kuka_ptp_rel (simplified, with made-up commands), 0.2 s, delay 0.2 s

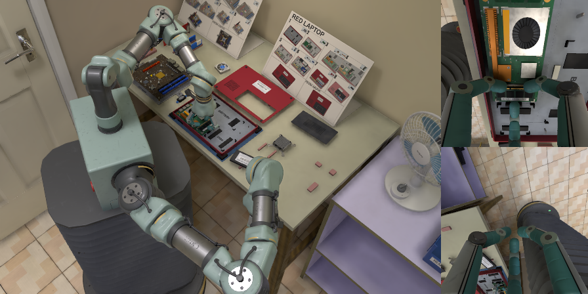R joints 114 69 -97 131 -114 118 46, 346 -316 990, 0 0 -100, -92 39 0, 13, tips 0 -15 146, 13 7 146, -13 7 147. L joints 98 48 -117 128 -123 84 108, 380 219 820, 0 0 -100, 61 79 0, 34, tips 0 25 132, 21 -10 133, -24 -14 133. Torso joints 304. Base. Camera -3 -848 2136, 24 57 -79, 93 -37 1

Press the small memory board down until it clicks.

R: GRIP(13.8)
L: GRIP(45.0)
L: SET_thumb({thumb_x 0.0, thumb_y 5.1, thumb_z 1.7})
L: SET_index({index_x 6.1, index_y -3.1, index_z 0.8})
L: SET_middle({middle_x -5.0, middle_y -3.0, middle_z 1.0})
